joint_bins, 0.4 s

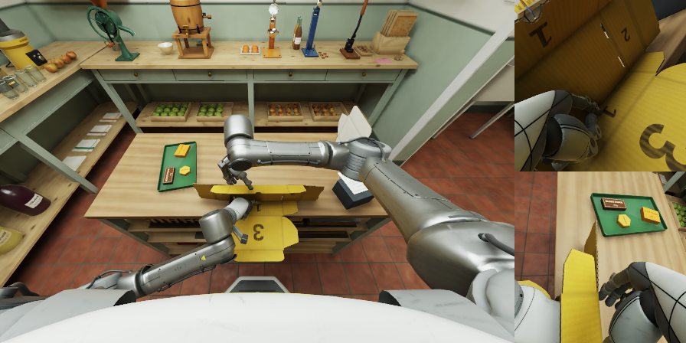R joints 63 22 -68 114 61 -93 45, 475 63 950, -28 -36 -89, 54 71 -46, 78, tips 11 4 134, 25 98 135, 7 99 135, -11 99 131. L joints 7 29 -62 125 -11 -71 48, 415 50 804, 8 -5 -100, -90 41 -10, 0, tips 27 -86 102, 32 -119 130, 6 -44 71, -11 -40 63. Torso joints 785. Base. Head 0 52. Camera 128 2 1476, 61 0 -79, 0 -100 0

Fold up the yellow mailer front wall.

123 130 124 121 122 136 121 197 128 128 128 128 128 128 128 128 128 128 128 128 128 128 128 127 128 128 128 0 128 128 128 127 129 129 128 128 128 128 128 128 128 128 128 128 128 128
